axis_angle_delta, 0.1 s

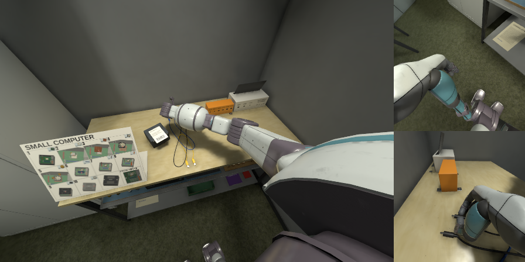R 789 -368 799, 38 -29 -88, -60 -80 0, 0, tips 25 43 132, 27 70 135, 9 54 91. L 138 238 651, -18 -44 -88, -40 -79 47, 119, tips 21 14 152, 30 -130 154, 6 -130 154. Base. Head -31 49. Camera 149 -40 1495, 56 -33 -76, -51 -86 0

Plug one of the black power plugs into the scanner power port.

right position: -0.1 0.0 -0.1; rotation: 0.24 0.79 0.56 0.1; gripper: 0.1; thumb: 0.0 0.6 -0.2; index: 0.1 -0.4 -0.2; middle: 0.0 0.0 -0.4
left thumb: 0.0 0.0 0.0; index: 0.0 0.0 0.0; middle: 0.0 0.0 0.0
base: 0.0 0.0 0.0
